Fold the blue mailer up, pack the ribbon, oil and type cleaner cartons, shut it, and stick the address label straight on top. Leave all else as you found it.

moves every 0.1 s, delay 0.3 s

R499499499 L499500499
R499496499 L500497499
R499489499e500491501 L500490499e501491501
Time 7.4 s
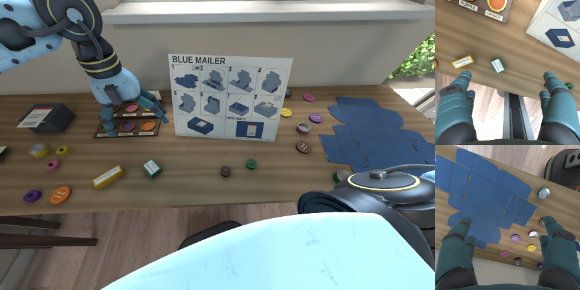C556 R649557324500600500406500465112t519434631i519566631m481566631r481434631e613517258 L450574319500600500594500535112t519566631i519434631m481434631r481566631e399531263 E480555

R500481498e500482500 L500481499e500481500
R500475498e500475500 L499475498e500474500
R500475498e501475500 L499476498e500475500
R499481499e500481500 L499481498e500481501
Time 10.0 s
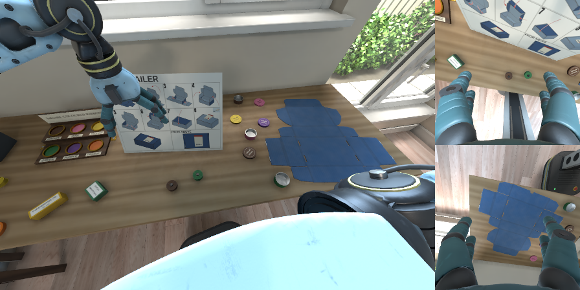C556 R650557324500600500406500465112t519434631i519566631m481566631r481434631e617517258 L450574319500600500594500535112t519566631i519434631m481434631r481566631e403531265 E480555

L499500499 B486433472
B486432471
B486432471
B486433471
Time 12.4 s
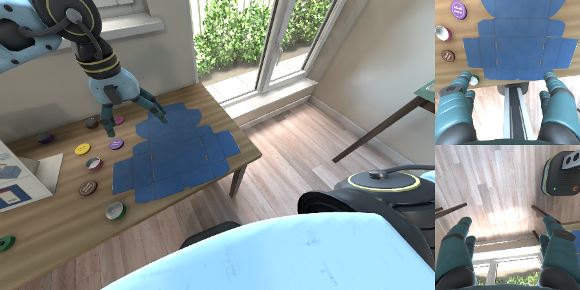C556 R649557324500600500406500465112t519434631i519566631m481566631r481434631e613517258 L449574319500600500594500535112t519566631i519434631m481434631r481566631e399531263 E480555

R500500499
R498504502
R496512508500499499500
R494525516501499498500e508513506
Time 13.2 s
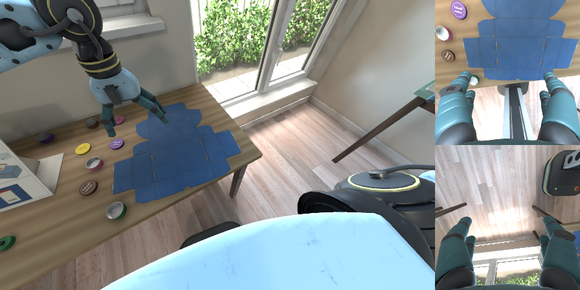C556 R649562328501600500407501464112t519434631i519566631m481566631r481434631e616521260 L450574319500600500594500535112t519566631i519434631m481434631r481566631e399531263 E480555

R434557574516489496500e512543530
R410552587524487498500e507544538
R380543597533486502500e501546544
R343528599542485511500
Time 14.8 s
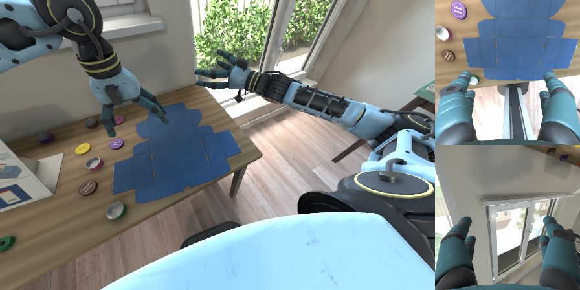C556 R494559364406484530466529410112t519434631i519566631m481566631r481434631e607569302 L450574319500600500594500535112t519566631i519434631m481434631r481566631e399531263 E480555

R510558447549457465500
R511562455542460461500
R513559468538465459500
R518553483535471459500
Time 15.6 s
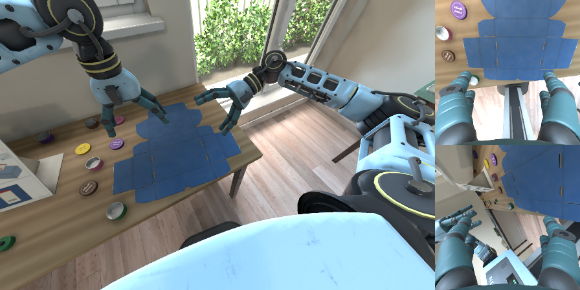C556 R500589334430559459566575497112t519434631i519566631m481566631r481434631e599563311 L450574319500600500594500535112t519566631i519434631m481434631r481566631e399531263 E480555

R525507524523495473500
R521502523520497478500
R516499519516499483500
R512497514512499488500
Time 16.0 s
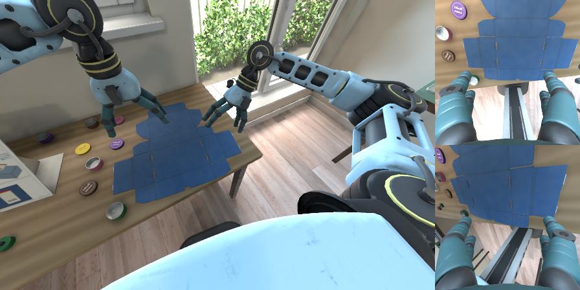C556 R511599342470593479588536530112t519434631i519566631m481566631r481434631e594559316 L450574319500600500594500535112t519566631i519434631m481434631r481566631e399531263 E480555

R507497508507500492500
R503498503
hold
hold
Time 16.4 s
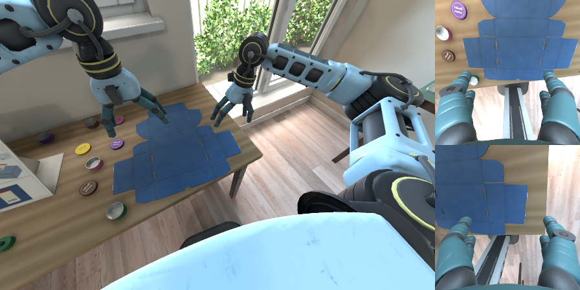C556 R516598348486599494592516535112t519434631i519566631m481566631r481434631e591556317 L450574319500600500594500535112t519566631i519434631m481434631r481566631e399531263 E480555

hold
hold
hold
R500499498
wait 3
R501509499t500508500i500492500m500492500r500508500 L487510495501500499500t500492500i500508500m500508500r500492500
R501519499501500500500t500512500i500488500m500488500r500512500 L475521492501500498500t500488500i500512500m500512500r500488500
R502526499t500511500i500489500m500488500r500511500 L465530489501500497500t500488500i500512500m500512500r500488500
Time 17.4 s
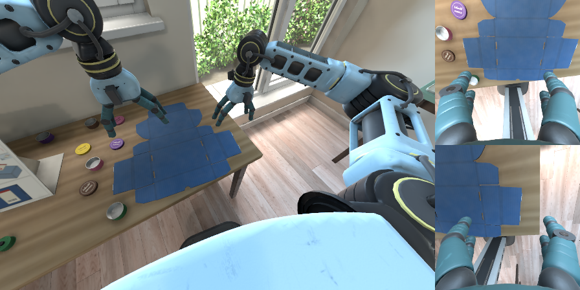C556 R516598348487599495592514535112t519434631i519566631m481566631r481434631e591556317 L450574319500600500594500535112t519566631i519434631m481434631r481566631e399531263 E480555

R501527499t500511500i500489500m500489500r500511500 L462531489501500497500t500489500i500511500m500511500r500489500
R502526499500501500500t500511500i500489500m500489500r500511500 L462531489501500497500t500489500i500511500m500511500r500489500
R502524500t500511500i500489500m500489500r500511500 L463531489501500497500t500489500i500511500m500511500r500489500
R501522500t500511500i500489500m500489500r500511500 L464531489501500497500t500489500i500511500m500511500r500489500
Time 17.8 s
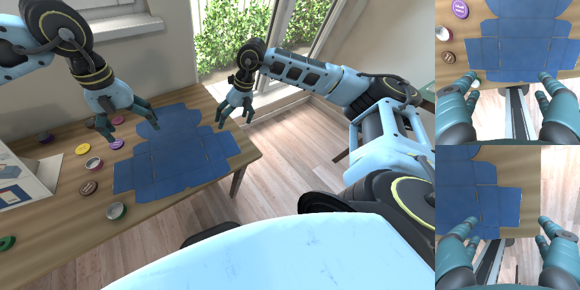C556 R517605348487599495592514535093t519446631i519555631m481555631r481445631e592559317 L442581317502600501594497535092t519554631i519445631m481445631r481555631e391537256 E480555

R501521500t500511500i500489500m500489500r500511500 L464531489501500497500t500489500i500511500m500511500r500489500
R501520499t500511500i500489500m500489500r500511500 L463531489501500497500t500489500i500511500m500511500r500489500
R501518499t500505500i500489500m500489500r500511500 L463531488501500497500t500495500i500511500m500511500r500489500
R500516499t500505500i500496500m500496500r500504500 L464531489501500497500t500495500i500505500m500505500r500495500
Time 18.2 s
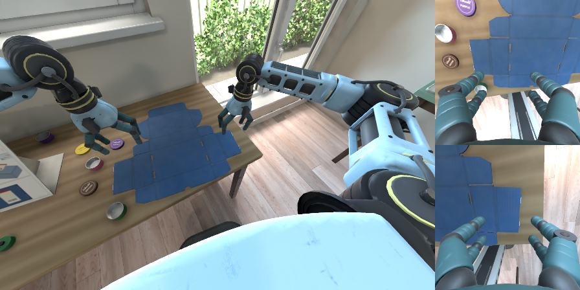C556 R517613349487599495593514535068t519459631i519543632m481542632r481457632e593561316 L429592314506600502594493535067t519540631i519458631m481458631r481543631e384544247 E480555

R500516499i500495500m500495500r500505500 L465531489502500498500i500505500m500505500r500495500
R500516499t500507499i500493499m500493499r500507499 L469532491501500498500t500494499i500507499m500507499r500493499
R501516499t500501499i500499499m500498499r500501499 L474532492501500498500t500499499i500502499m500502499r500499499
R501515499i500499500r500501500 L481531494r500499500
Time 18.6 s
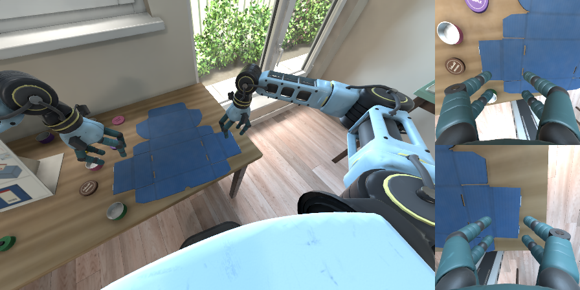C556 R518620349487599495593514535049t519468631i519533632m481533632r481467632e593563316 L415604310511599504593488535047t519531631i519468632m481468632r481532632e380549237 E480555

R500515499t500498500i500501500m500501500r500499500 L487530495t500501500r500501500e499507494
R500516499 L493529497i500499500m500499500e500505499
R500515499 L497528498
R501513499 L499527499
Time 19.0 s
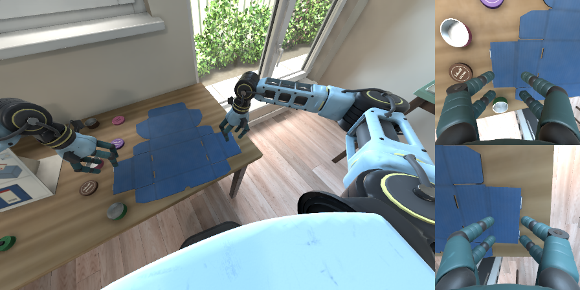C556 R518625349487599495593514535044t519470631i519530631m481530631r481470631e593565316 L408614308513599504593486534043t519530631i519470631m481470631r481530631e378553232 E480555

R501511499 L500526499501500500500
R501509499 L501525499
R500507500 L501523499
R500505500 L500519500
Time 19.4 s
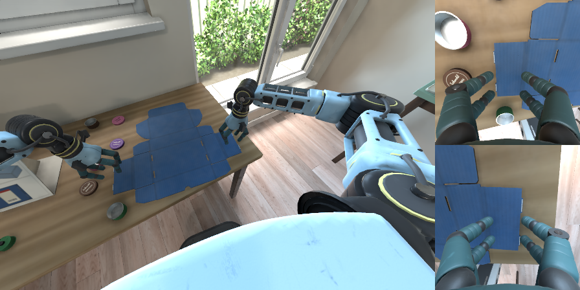C556 R518631349487599495593514535045t519470631i519530631m481530631r481470631e592567316 L406624307513599504593487534043t519530631i519470631m481470631r481530631e378555233 E480555

R500505499 L500514499
R501505499 L500510499
R501505499 L501508499
L501506500
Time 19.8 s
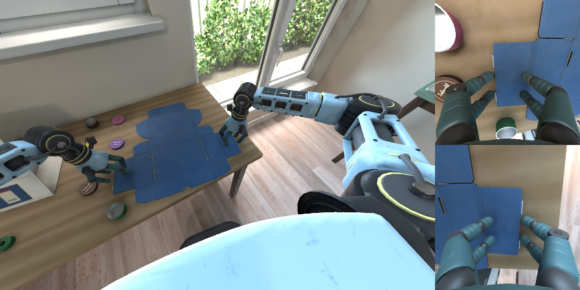C556 R518633349487599495593514535045t519470631i519530631m481530631r481470631e592568316 L407632307513599505593486534043t519530631i519470631m481470631r481530631e379558234 E480555

R500505499 L501505500
Rm500502501
Li500499501m500499501
Ri500501501
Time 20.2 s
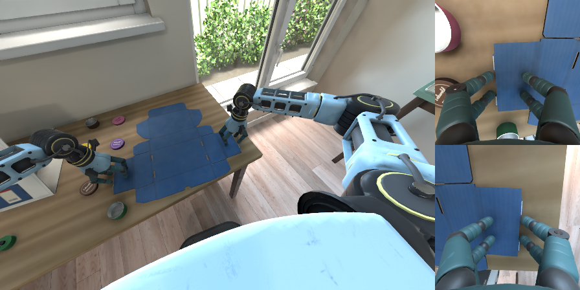C556 R518634350487599496593513535044t519470631i519529631m481529630r481470631e591568317 L406634308512599505593487534043t519530631i519470630m481470630r481530631e379558235 E480555

Lm500499502
Ri500502501
Rm500503501 Li500499502
R498501498 L504501499
R496498497e500496501 L507499499
R495498496 L509499500i500499501m500499501
R494499496 L509499500
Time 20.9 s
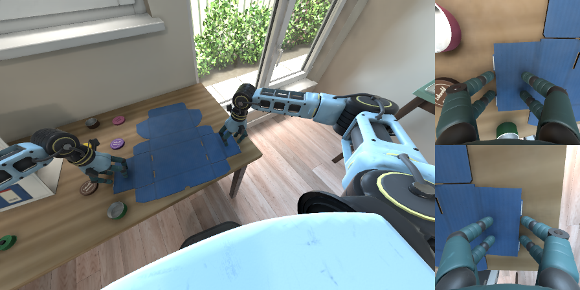C556 R517633349488599496593513535045t519470631i519530631m481530631r481470631e591568317 L406633308512599505593488534044t519530631i519469632m481469631r481530631e379558235 E480555

R494499495 L509500501
R493499496i500499500m500499500 L509500501500499499500i500502499m500501500
R494499497i500498500 L507500501i500503499
R497499498i500497500m500497500 L505499501i500505499m500504499
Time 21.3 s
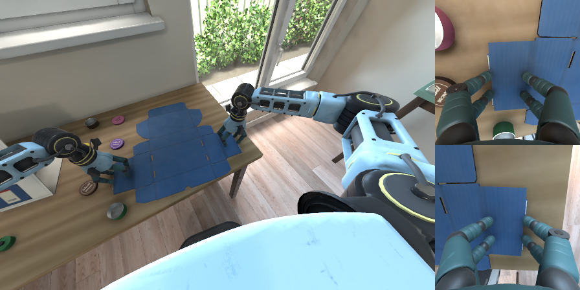C556 R516633348487599495593513535047t519470631i519532632m481533632r481470631e591567317 L409633308512599505593487534046t519530631i519467632m481468632r481530631e379558235 E480555

R500496499i500496500 L503496501m500505499
R501491499m500495500 L505492501i500506499
R501487500i500494499 L507487501m500506499
R501484499i500493499m500494499 L509484501i500507499m500507499
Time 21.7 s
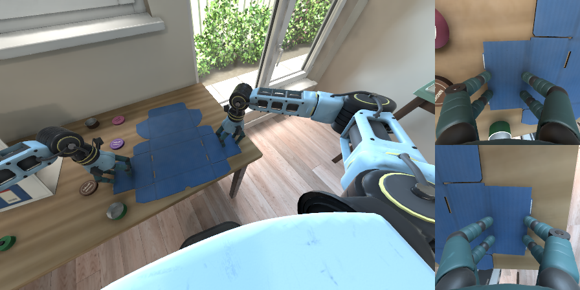C556 R515633347487599495593513535048t519470631i519534632m481534632r481470631e590567317 L410633308512599505593487535047t519530631i519467632m481467632r481530631e379558236 E480555

R499483499m500493499 L511482503
R497482498i500492499m500492499 L513481504i500508498m500508498
R494482497i500491498m500491498 L516481505i500509498m500509498
R491482496i500490498m500490498 L518482506i500510498m500510498
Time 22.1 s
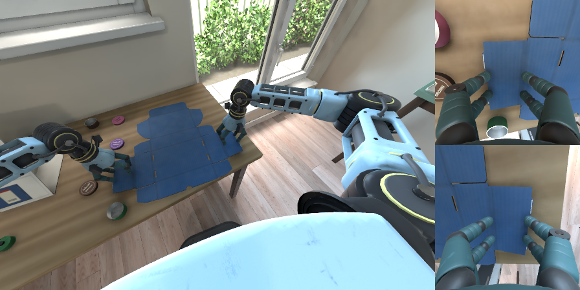C556 R515627348488599495593513535049t519470631i519534632m481534632r481470631e591565317 L413627309512599505593487535047t519530631i519466632m481466632r481530631e379557236 E480555

R488483495i500489498m500490498 L519483506i500511498m500511498
R484484493m500490498e494499504 L520484507i500512498m500512498e504492513
R481486492500499501500i500490498m500490499e488497507 L522487507i500513498m500513498
R481489492 L521490507m500513499
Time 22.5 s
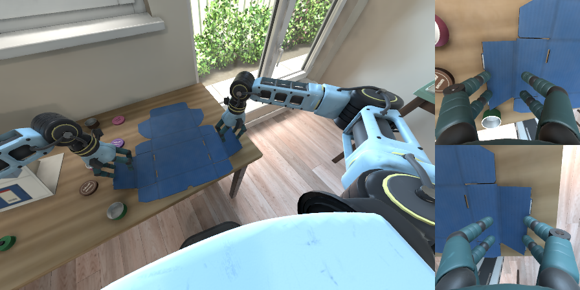C556 R513622347488599496593513534047t519470631i519532631m481532631r481470631e590564318 L417622311512599505593487535047t519530631i519466631m481466631r481530631e380555239 E480555

R493495497i500491499m500491499 L509495503i500511499m500512499
R508499503i500496500 L493500497
R520498509i500504501m500493499 L479499494m500505500
R522493514i500507501m500503501 L474494496i500496501m500496501
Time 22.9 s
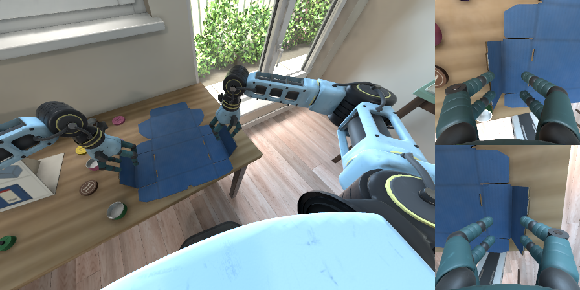C556 R508617345488599496593513535039t519470631i519524630m481529631r481470631e586562320 L422617313512599504593488535039t519530631i519475630m481474630r481530631e381553243 E480555

R503492524i500506501m500506501 L482492516i500492501m500492501
R480494534m500507501 L493494538m500492501
R461497541 L503497556i500495501
R455500542 L506499562
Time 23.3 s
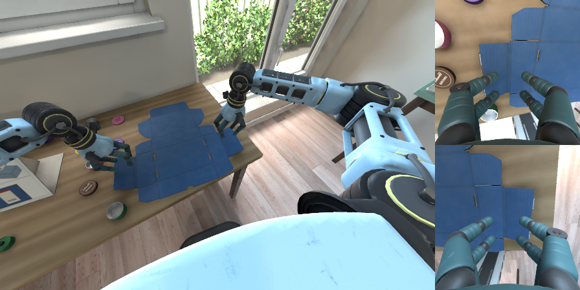C556 R513616350487599495593514535043t519470631i519528631m481526631r481470631e589562319 L415616313513599505593486535038t519530631i519475630m481476630r481530631e380553239 E480555

R458506537 L507506556
R464514531 L507514546
R476525520 L505525530
R488531510 L503531515m500499500
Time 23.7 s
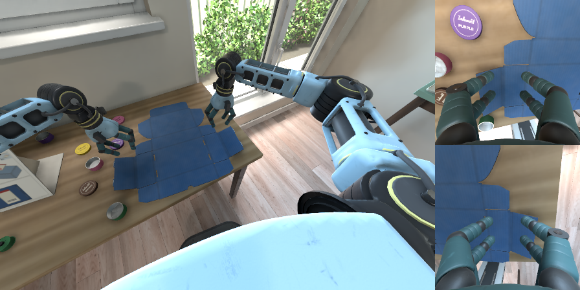C556 R500616363487599494593514535044t519470631i519529631m481530631r481470631e572562324 L416616332513599504593486535043t519530631i519470631m481471631r481530631e389554256 E480555

R497527502 L501527505
R500518499 L501518500
hold
R500503499
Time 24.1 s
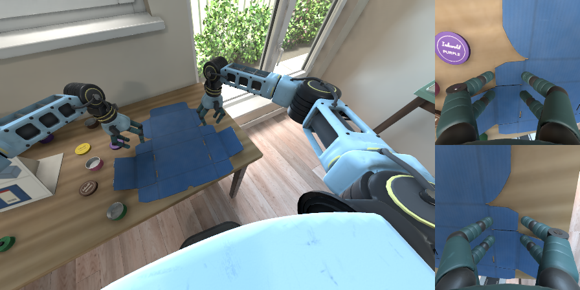C556 R494626369487599495593514535044t519470631i519529631m481530631r481470631e562566325 L417626340513599504593486535043t519530631i519470631m481470631r481530631e395558263 E480555

hold
hold
hold
hold
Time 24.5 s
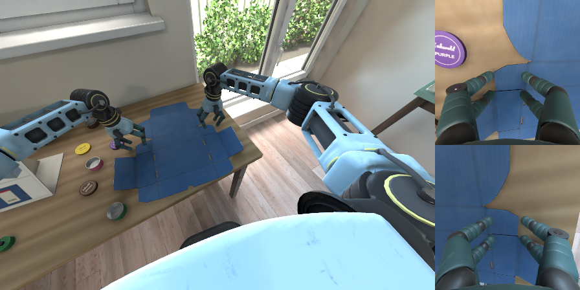C556 R494627369487599495593514535044t519470631i519529631m481530631r481470631e562567326 L417627340513599505593486535043t519530631i519470631m481470631r481530631e395559263 E480555

hold
L501499498
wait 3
R499507498 L500506498
R497514498 L500513498
R496516497 L501516499
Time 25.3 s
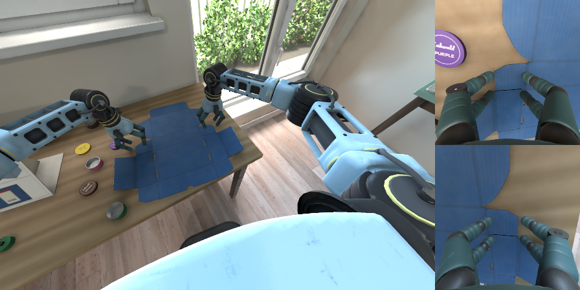C556 R494627369487599495593514535044t519470631i519529631m481530631r481470631e562567326 L418627340513599505593486535043t519530631i519470631m481470631r481530631e395559263 E480555

R495512498 L503513500
R495507497 L505508501e505501504
R495503497 L507503501
R494501496 L507500502
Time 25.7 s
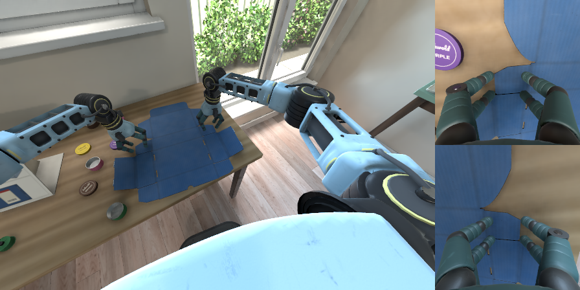C556 R492632368487599495593514535044t519470631i519529631m481530631r481470631e561569325 L418632340513599505593486535043t519530631i519470631m481470631r481530631e395561264 E480555

R494500496 L507499501
R495500497 L505499501
R497499498
R499495498m500497500 L503495500
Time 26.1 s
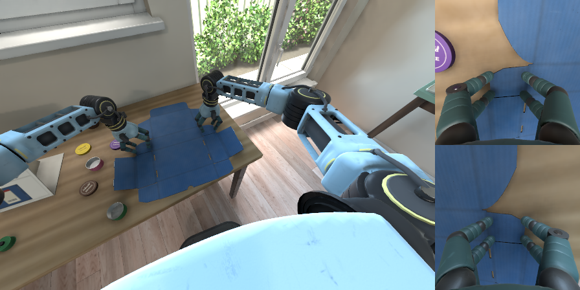C556 R490633368487599495593514535044t519470631i519529631m481531631r481470631e559569325 L420633341513599505593486535044t519530631i519469631m481469631r481530631e396561265 E480555

R499490498m500495500 L503490500m500503500
R498486498m500494500 L503485500i500504499m500504500
R497484498m500493500 L504483500m500505500
R495482497m500492499 L506482500i500505499
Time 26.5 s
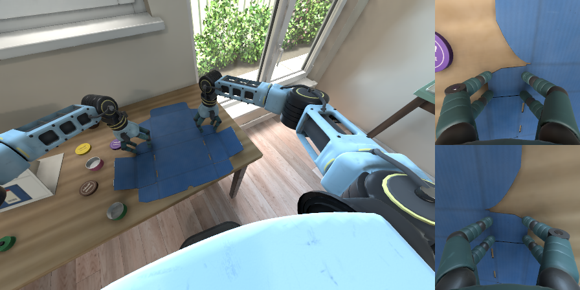C556 R490632367487599495593513535046t519470631i519531631m481534631r481470631e559569325 L421632341513599505593487535046t519530631i519467631m481467631r481530631e397560265 E480555

R494481496m500490499 L508481501m500506500
R491480495 L510481502i500505499
R489481495m500489498 L512481504
R487482494m500488498 L514483504i500506499m500506499
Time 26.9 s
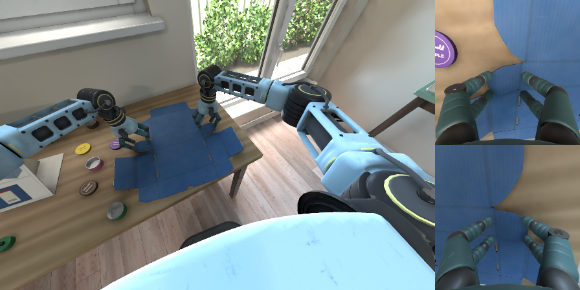C556 R488626367487599496593514535045t519470631i519530631m481535632r481470631e559567326 L422626341512599505593487535045t519530631i519468631m481468631r481530631e396558265 E480555

R486485494m500487498 L515486505i500503500m500507499
R488490495m500487498 L512490504i500499501
R492494496 L508494502i500497501m500508499
Rm500488498 L505497501m500509498
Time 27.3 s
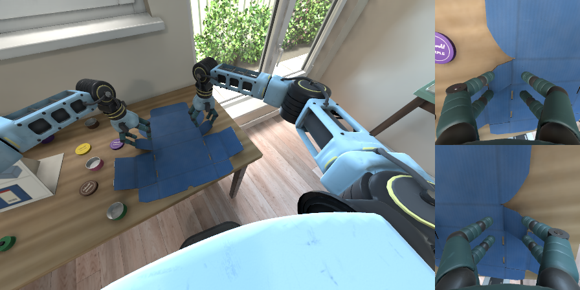C556 R484620365488599496593513535045t519470631i519530631m481532631r481470631e556564326 L426620343512599505593487535041t519530631i519473630m481467632r481530631e398556267 E480555

hold
Rm500491499
hold
Rm500494500
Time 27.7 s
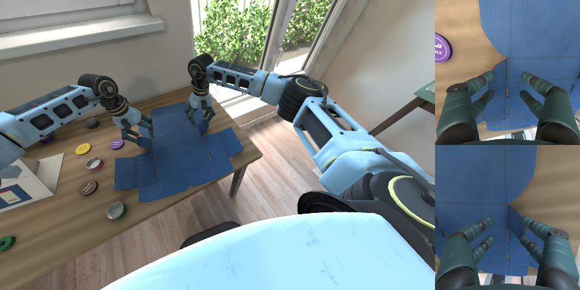C556 R483618365488599496593513535045t519470631i519530631m481528630r481470631e554563327 L427618344512599505593487535042t519530631i519471631m481470631r481530631e399555268 E480555

Li500498500
R500502499m500495501 L499501499501500499500
R510503502499500505500m500496501 L490502495502500496500i500497500
R521505506497500509500 L479504491503500492500m500506500
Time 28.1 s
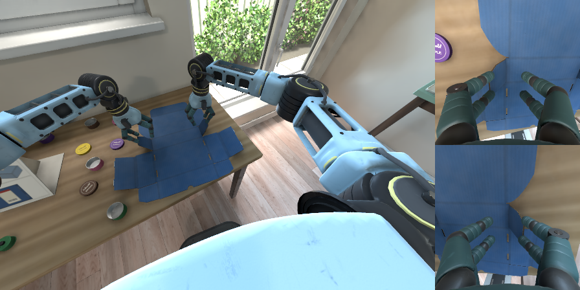C556 R483618365488599496593513535045t519470631i519530631m481527630r481470631e554563327 L427618344512599505593487535042t519530631i519471631m481470631r481530631e399555268 E480555

R530513510495500515500m500497500 L471512488505500486500m500503500
R533519511493501518500m500504500 L470518487507500482500i500500501m500497501
R525526508493501518500m500506500 L477526490507500482500i500501500m500495501
R513527504494500515500 L488527495506500485500
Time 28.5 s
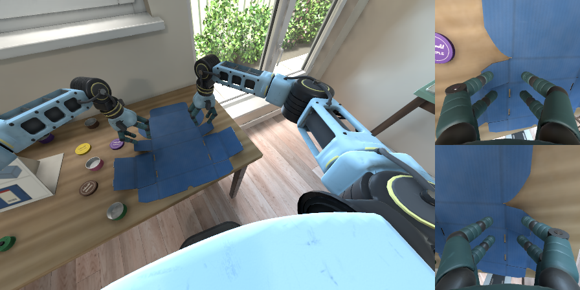C556 R489621367477597492590525535045t519470631i519530631m481524631r481470631e562565326 L421621341523597508591476534044t519530631i519469631m481475630r481530631e394557263 E480555

R497521498497500510500 L503521501504500490500
R486511494 L514511504m500498500
R481497491500500501500m500501500 L520497506501500499500
R481487491501500498500 L520487506499500502500
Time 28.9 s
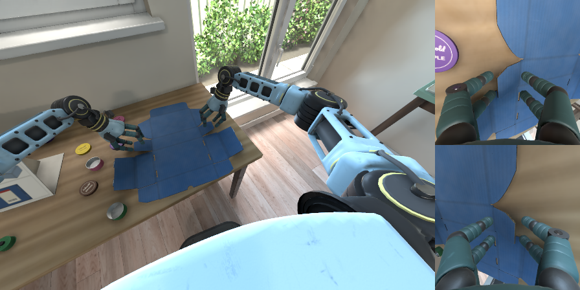C556 R493629368461591486585542532045t519470631i519530631m481529631r481470631e569572323 L418629340539591515585458532043t519530631i519470631m481471631r481530631e390564256 E480555

R481480491501500497500 L520480506499500504500
R480479492502500496500 L521479506498500505500
R478481491 L523481507
R476485490 L526485509500500501500
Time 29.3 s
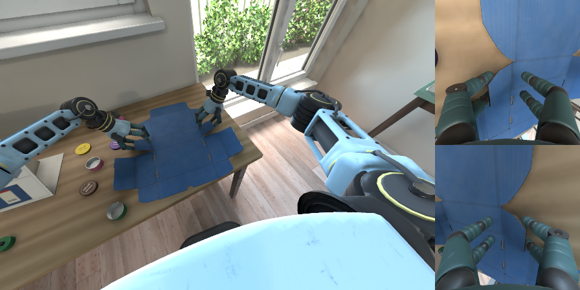C556 R486625366463592486586540533045t519470631i519530631m481530631r481470631e566571324 L425625343537592514586460532043t519530631i519470631m481469631r481530631e392563259 E480555

R474490489498500504500 L527490509502500496500m500501500
R474494489496500509500 L527495509504500490500
R477500490494500515500m500499500 L523500507506500485500
R480505491494500518500 L520505506507500482500
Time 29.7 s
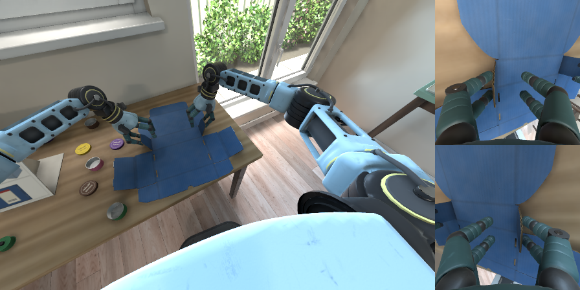C556 R478621363464592487586538533045t519470631i519530631m481531631r481470631e561569325 L432621345536592514587462532044t519530631i519469631m481469631r481530631e395561263 E480555

R485510493494500517500 L516509505506500483500
R488513494496500513500 L514513504505500487500m500502500
R491516495i500499500 L511516503
R493516496499500503500m500499500 L508516502
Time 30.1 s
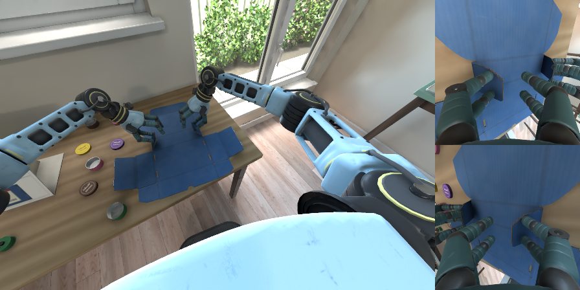C556 R470622360446582480576557529045t519470631i519530631m481530631r481470631e560574324 L440622349554582520577442529044t519530631i519469631m481469631r481530631e395566263 E480555

R496513497 L505513500
R498506498 L503506500
R500489499501500497500 L501490499499500503500m500499500e500489503
R502473500503500493500 L499473499497500507500
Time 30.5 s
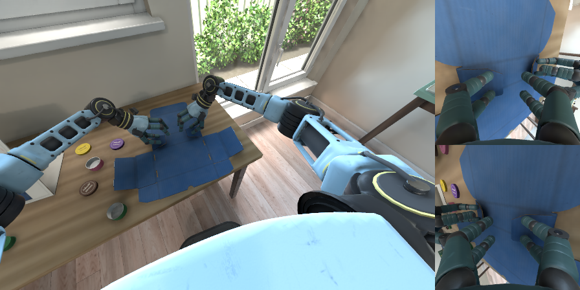C556 R468627359443579478574561528044t519470631i519530631m481530631r481470631e559578323 L443627349557579521574439528043t519530631i519470631m481471631r481530631e397571263 E480555

R503461500504500490500 L498460498496500510500
R504458498504500490500i500501500m500501500 L498457495496500511500
R510463488504500489500 L500463484496500511500
R517471476504500489500e518478503 L502471470496500511500
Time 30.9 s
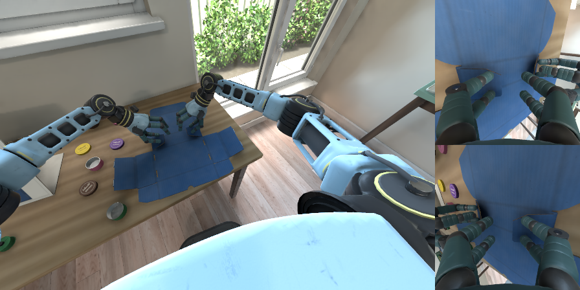C556 R468619359449584481579554530044t519470631i519530631m481530631r481470631e559574324 L442619349551584519579446529043t519530631i519470631m481470631r481530631e397565264 E480555

R526482462504500490500 L505483455496500510500
R532491452503500491500 L508491444496500509500
R535498447503500491500 L509497438496500508500
R535500445502500491500 L510499436496500508500
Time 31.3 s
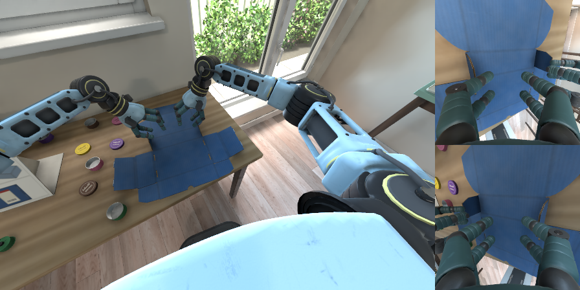C556 R473610353459590485584544532045t519470631i519530631m481530631r481470631e564566325 L443610341541590516584456532043t519530631i519470631m481470631r481530631e392556261 E480555

R535500445502500491500 L510500435496500508500
R535500445502499491500 L510500435496501508500
R536500446502499491500 L509500435496501508500e489492475
R537502448502499491500 L506501437496501509500e490493476
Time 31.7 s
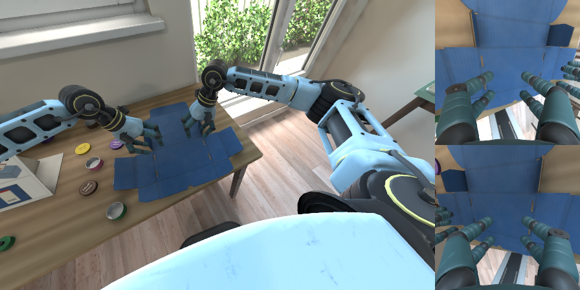C556 R485609335468594490588534533045t519470631i519530631m481530631r481470631e577564323 L446609320531594513588466533043t519530631i519470631m481470631r481530631e385553250 E480555

R543506459502500491500 L495506442495500509500e489495472
R548512473502500490500 L482512448495500509500
R546522490502500491500 L472522462495500508500
R539531501502500492500 L470531475496501506500
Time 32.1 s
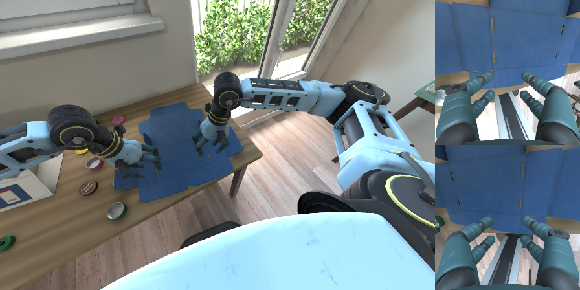C556 R500611317479598494591522534045t519470631i519530631m481530631r481470631e586562320 L446610297520598509591478534043t519530631i519470631m481470631r481530631e381551240 E480555

R525538505 L478538487497501504500
R512538503 L489538494
R504529500 L497529498
R501518499 L500518499
